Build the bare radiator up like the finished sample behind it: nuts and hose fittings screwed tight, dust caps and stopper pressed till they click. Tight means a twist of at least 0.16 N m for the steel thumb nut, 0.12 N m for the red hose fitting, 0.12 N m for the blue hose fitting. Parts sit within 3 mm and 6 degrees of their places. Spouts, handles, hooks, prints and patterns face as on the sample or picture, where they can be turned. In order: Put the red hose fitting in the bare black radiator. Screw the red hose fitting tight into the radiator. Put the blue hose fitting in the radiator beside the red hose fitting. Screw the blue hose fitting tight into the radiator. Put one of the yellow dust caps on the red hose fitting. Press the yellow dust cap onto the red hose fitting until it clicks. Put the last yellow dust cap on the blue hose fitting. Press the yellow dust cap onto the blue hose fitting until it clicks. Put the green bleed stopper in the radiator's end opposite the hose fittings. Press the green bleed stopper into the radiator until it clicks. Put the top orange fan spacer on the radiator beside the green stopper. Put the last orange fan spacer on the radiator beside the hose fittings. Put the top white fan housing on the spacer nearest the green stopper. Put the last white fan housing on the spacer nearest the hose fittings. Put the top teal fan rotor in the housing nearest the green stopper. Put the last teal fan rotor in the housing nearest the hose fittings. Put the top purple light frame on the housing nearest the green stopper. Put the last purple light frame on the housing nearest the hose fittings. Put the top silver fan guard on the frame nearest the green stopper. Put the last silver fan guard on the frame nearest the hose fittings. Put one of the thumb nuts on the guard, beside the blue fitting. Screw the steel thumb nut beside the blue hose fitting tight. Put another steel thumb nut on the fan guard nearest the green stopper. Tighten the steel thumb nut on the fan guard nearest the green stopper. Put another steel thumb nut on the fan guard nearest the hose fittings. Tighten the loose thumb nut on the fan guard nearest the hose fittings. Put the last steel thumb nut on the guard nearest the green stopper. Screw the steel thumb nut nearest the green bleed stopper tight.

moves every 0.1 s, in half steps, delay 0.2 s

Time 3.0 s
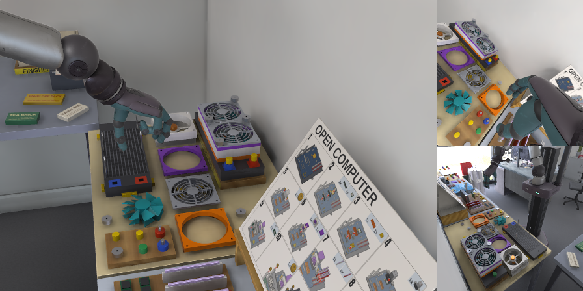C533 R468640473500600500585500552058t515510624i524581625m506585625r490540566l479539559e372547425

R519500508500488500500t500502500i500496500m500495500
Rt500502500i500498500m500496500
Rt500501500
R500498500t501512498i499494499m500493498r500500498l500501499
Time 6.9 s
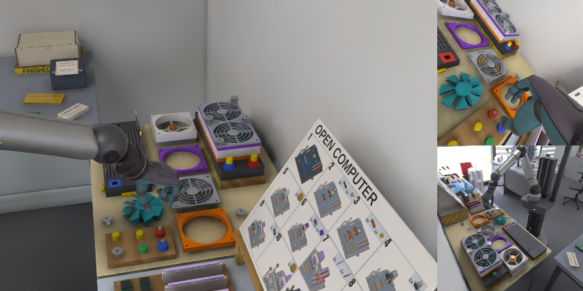C533 R473684475500600500579500562034t515523624i524571625m506571625r490540566l479539560e382597418

R497536500e493548501
R499522498e494532499
Re497516500
hold
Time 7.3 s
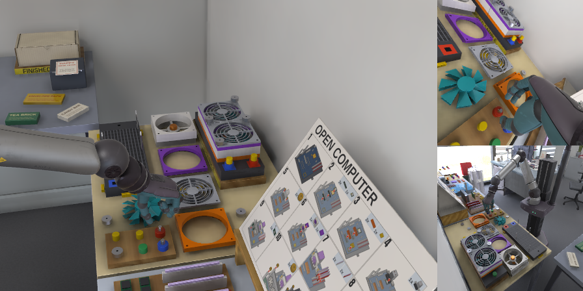C533 R473692475499600500579500562034t515523624i524571625m506571625r490540566l479539560e382605418

hold
hold
R498510501502498499500
R498520501
R498536501
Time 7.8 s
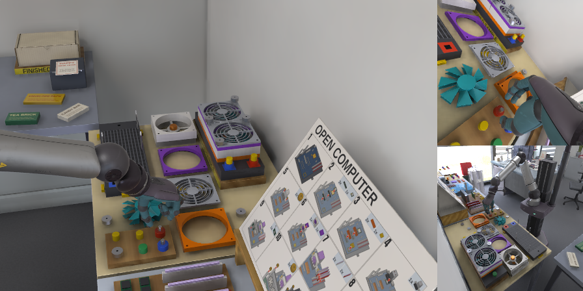C533 R473693475500600500579500562034t515523624i524571625m506571625r490540566l479539560e381607418

R498544501
R498544501
R498536501499500498500
R500522500
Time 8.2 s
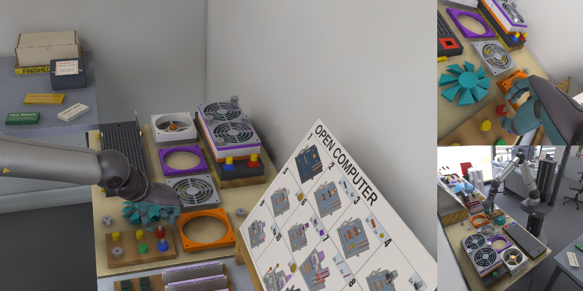C533 R473698475500600501578500562034t515523624i524571625m506571625r490540566l479539560e384609417

hold
hold
R497500500
hold
